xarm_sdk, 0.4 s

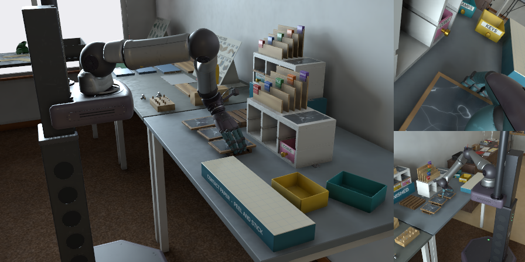R 527 -57 17, 19 -3 -98, 5 -100 4, 96, tips 16 -17 121, 22 108 121, 4 106 122, -14 106 119, -28 111 98. Base. Camera -104 -1332 630, 33 87 -36, 93 -36 -3
arm.set_servo_cartesian([527.0, -56.7, 17.2, 177.4, -11.1, 3.3])
arm.set_gripper_position(850)
arm.move_thumb(15.7, -16.6, 121.2)
arm.move_index(22.3, 107.6, 121.3)
arm.move_middle(3.6, 106.0, 121.9)
arm.move_ring(-14.0, 105.6, 119.5)
arm.move_little(-27.8, 110.9, 97.6)
base.move(0.0, 0.0, 0.0)

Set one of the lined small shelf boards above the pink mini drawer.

arm.set_servo_cartesian([528.2, -59.9, 41.1, 177.1, -11.0, 3.2])
arm.set_gripper_position(827)
arm.move_thumb(15.4, -2.8, 125.1)
arm.move_index(22.4, 103.8, 122.5)
arm.move_middle(4.3, 100.4, 122.8)
arm.move_ring(-13.9, 100.5, 120.5)
arm.move_little(-28.1, 112.8, 95.4)
base.move(0.0, 0.1, 0.0)
